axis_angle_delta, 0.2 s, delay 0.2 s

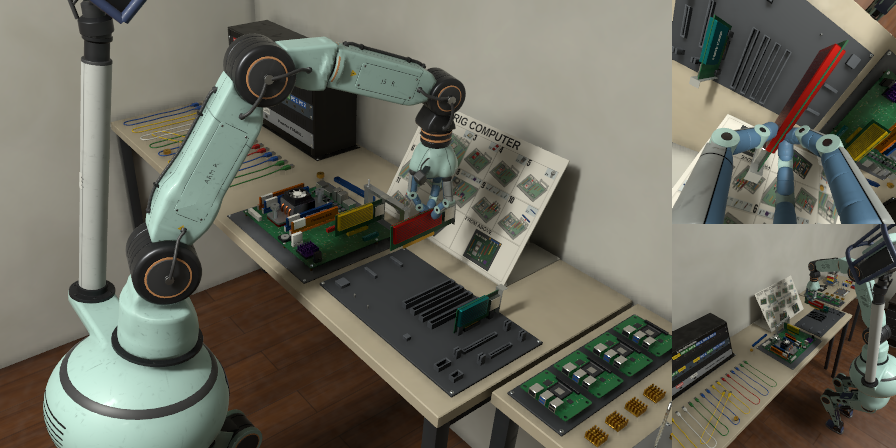R 484 -126 185, 0 0 -100, 0 100 0, 5, tips 0 -16 145, 3 6 145, -6 6 142. Base. Camera -385 -991 891, 50 69 -52, 81 -59 0

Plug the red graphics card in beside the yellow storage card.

position: 0.6 10.4 0.1; rotation: 0.94 0.35 0.04 0.4; gripper: 3.7; thumb: 0.0 3.3 -2.3; index: -3.2 -2.6 -3.8; middle: 3.0 -2.0 -3.1
base: 0.0 0.0 0.0
